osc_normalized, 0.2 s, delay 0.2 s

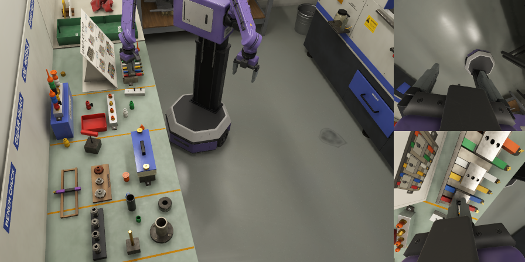R 513 -190 76, -1 0 -100, -99 16 1, 9. L 380 431 246, 0 0 -100, 0 -100 0, 94. Base. Camera 1646 858 1351, -57 -30 -76, -52 85 6

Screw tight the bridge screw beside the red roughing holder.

[-0.002, -0.002, 0.009, -0.011, -0.001, 0.709, 0.49, 0.000, 0.000, 0.000, 0.000, 0.000, 0.000, -1.00, 0.000, 0.000, 0.000]
